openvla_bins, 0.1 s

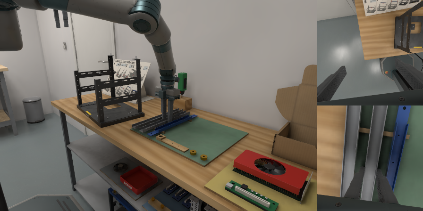R 43 71 1036, 0 95 31, 69 22 -69, 30. L -633 -524 1324, 0 95 31, 70 22 -68, 128. Base. Camera 1219, 0 -95 -31

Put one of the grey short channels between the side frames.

128 120 125 128 128 128 39 128 128 128 128 128 128 255 128 128 128
